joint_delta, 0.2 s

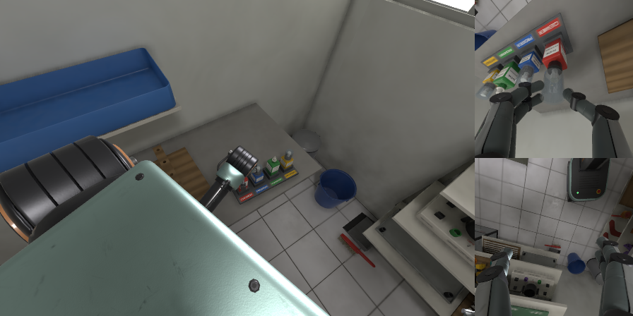R joints -6 77 124 76 -93 -57, 375 -405 368, 0 0 -100, 0 100 0, 126, tips 0 -75 146, 12 74 147, -12 74 147. L joints -10 0 115 -16 -83 -51, 441 302 198, 36 28 -89, -64 77 -2, 29, tips 0 23 145, 12 -23 146, -12 -23 147. Torso joints 924. Base. Head 40 55. Camera 108 45 875, 44 37 -82, 64 -77 0

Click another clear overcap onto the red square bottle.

R500499500500499500500i500500500m500500500 L501503496504500502486t500482493i500515496m500517495 B500500500 E499500
